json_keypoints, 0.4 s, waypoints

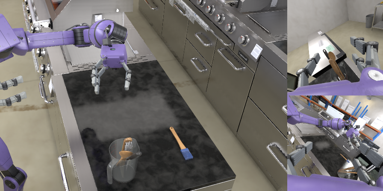R 382 -72 446, 21 97 -15, 95 -16 28, 128. L 653 125 408, 38 -85 -36, -92 -37 -11, 100. Camera 1158 -778 1190, -30 72 -62, 90 43 6
{"right": {"points": [356.6, -188.3, 463.9, 311.7, -60.6, 424.6, 451.6, -84.2, 466.5]}, "left": {"points": [607.0, 227.0, 450.9, 597.9, 102.5, 401.7, 708.3, 146.8, 414.9]}}

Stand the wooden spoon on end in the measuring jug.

{"done": true}
